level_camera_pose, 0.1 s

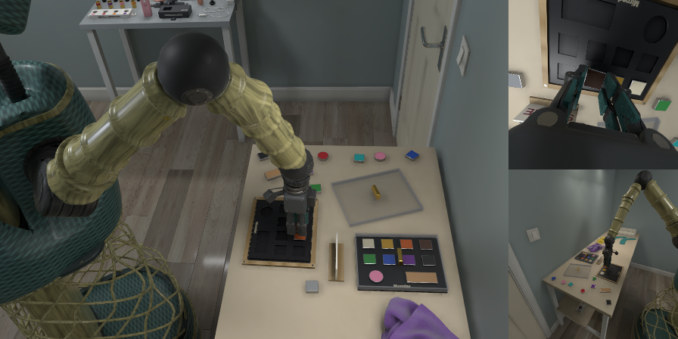R 20 1075 888, -1 100 0, 21 0 98, 31. Base. Camera 1136, -6 69 72, 100 9 0
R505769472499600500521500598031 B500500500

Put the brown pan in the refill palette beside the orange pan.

R506771461499600500515500599027
